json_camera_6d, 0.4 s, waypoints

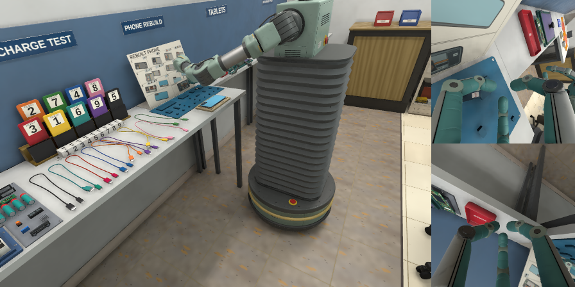R 94 -499 1599, -48 48 73, -54 49 -68, 16, tips 0 -16 146, 13 8 146, -14 8 147. L -98 -403 1491, 36 14 92, 19 -98 7, 27, tips 0 22 132, 18 -11 132, -19 -11 132. Base. Camera 1310, -8 -84 -54
{"right": {"position": [0.094, -0.499, 1.599], "rotation": [0.690, 0.723, -0.028, -0.543, 0.492, -0.680], "gripper": 0.016, "thumb": [0.000, -0.016, 0.146], "index": [0.013, 0.008, 0.146], "middle": [-0.014, 0.008, 0.147]}, "left": {"position": [-0.098, -0.403, 1.491], "rotation": [-0.913, -0.144, 0.382, 0.185, -0.980, 0.074], "gripper": 0.027, "thumb": [0.000, 0.022, 0.132], "index": [0.018, -0.011, 0.132], "middle": [-0.019, -0.011, 0.132]}, "base": [0.000, 0.000, 0.000]}

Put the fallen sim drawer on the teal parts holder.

{"right": {"position": [0.094, -0.499, 1.598], "rotation": [0.690, 0.723, -0.028, -0.543, 0.493, -0.680], "gripper": 0.016, "thumb": [0.000, -0.016, 0.147], "index": [0.013, 0.008, 0.146], "middle": [-0.014, 0.008, 0.147]}, "left": {"position": [-0.098, -0.400, 1.486], "rotation": [-0.983, 0.037, 0.182, 0.017, -0.957, 0.289], "gripper": 0.024, "thumb": [0.000, 0.020, 0.132], "index": [0.016, -0.009, 0.131], "middle": [-0.016, -0.010, 0.131]}, "base": [0.000, 0.000, 0.000]}
